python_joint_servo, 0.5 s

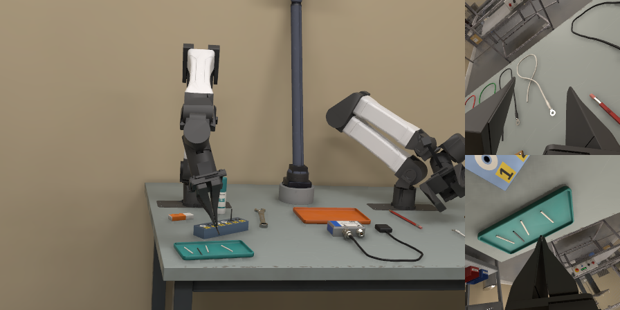R joints -7 9 112 32 73 0, 437 -300 63, 48 23 -85, 0 97 26, 2. L joints -53 -59 176 15 34 101, 279 318 102, 91 -16 -38, -38 -68 -63, 75. Camera 2041 -552 523, -97 17 -19, 16 98 6
right.servo_j([-0.130, 0.156, 1.947, 0.557, 1.281, 0.005])
right.gripper.move(0.002)
left.servo_j([-0.926, -1.034, 3.064, 0.266, 0.602, 1.767])
left.gripper.move(0.075)

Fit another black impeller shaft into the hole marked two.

right.servo_j([-0.200, 0.221, 1.819, 0.789, 1.195, 0.208])
right.gripper.move(0.000)
